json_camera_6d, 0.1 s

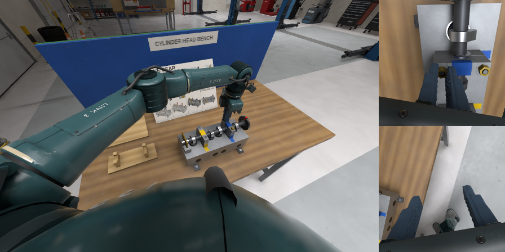R 472 -26 258, 20 44 88, 76 50 -42, 58. L 166 -38 574, 0 66 75, 12 74 -66, 12. Base. Head 10 49. Camera 566, 0 -66 -75
{"right": {"position": [0.472, -0.026, 0.258], "rotation": [0.621, -0.748, 0.236, 0.758, 0.497, -0.422], "gripper": 0.058}, "left": {"position": [0.166, -0.038, 0.574], "rotation": [0.993, -0.092, 0.078, 0.121, 0.741, -0.660], "gripper": 0.012}, "base": [0.000, 0.000, 0.000], "head": [0.177, 0.849]}

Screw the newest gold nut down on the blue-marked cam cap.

{"right": {"position": [0.472, -0.026, 0.258], "rotation": [0.621, -0.748, 0.236, 0.758, 0.497, -0.422], "gripper": 0.058}, "left": {"position": [0.166, -0.038, 0.573], "rotation": [0.920, 0.287, -0.267, -0.391, 0.688, -0.611], "gripper": 0.000}, "base": [0.000, 0.000, 0.000], "head": [0.177, 0.849]}
